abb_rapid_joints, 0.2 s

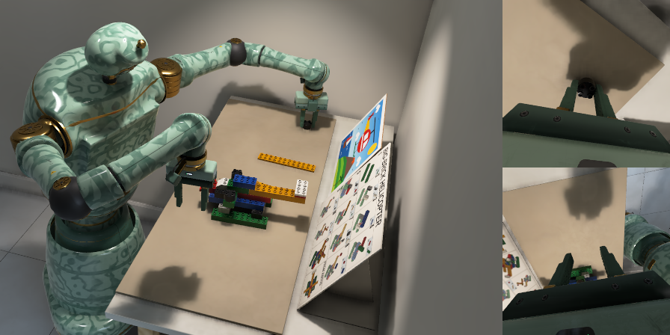R joints 118 28 -76 96 -131 138 84, 527 -119 201, 1 0 -100, -92 -40 -1, 50. L joints 98 86 -83 74 124 -106 -32, 453 638 27, 0 0 -100, 80 59 0, 30. Torso joints 168. Base. Camera 1162 -914 1084, -41 69 -60, 83 56 7
T_ROB_R: MoveAbsJ [118.1,28.5,-75.9,96.0,-131.1,138.0,84.1], vmax, fine, tool0;
T_ROB_R: g_MoveTo 50.5;
T_ROB_L: MoveAbsJ [98.1,85.7,-83.5,73.9,123.7,-106.1,-31.8], vmax, fine, tool0;
T_ROB_L: g_MoveTo 30.2;
Set_torso [168.3];
Set_base [0.0,0.0,0.0];

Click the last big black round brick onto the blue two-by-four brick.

T_ROB_L: MoveAbsJ [98.3,85.6,-83.3,73.8,123.8,-106.7,-31.5], vmax, fine, tool0;
T_ROB_L: g_MoveTo 0.0;
Set_base [0.0,0.1,0.0];
